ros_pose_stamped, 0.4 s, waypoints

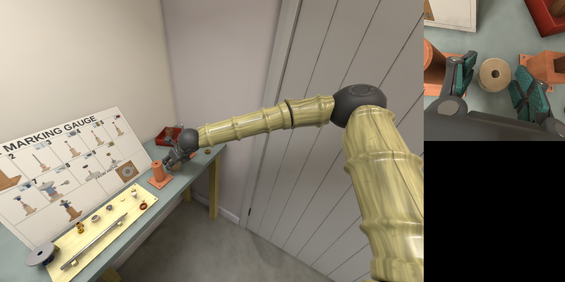R 669 228 54, 39 48 -79, 78 -63 0, 67. Base. Camera 139 6 536, 83 6 -56, 8 -100 0
pose: {position: {x: 0.6685, y: 0.2280, z: 0.0539}, orientation: {x: -0.852, y: -0.408, z: -0.295, w: 0.140}}
gripper: {position: 0.0668}
base: {forward: 0.0000, left: 0.0000, turn_left: 0.000}

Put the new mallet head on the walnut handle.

pose: {position: {x: 0.6686, y: 0.2278, z: 0.0398}, orientation: {x: -0.852, y: -0.408, z: -0.296, w: 0.140}}
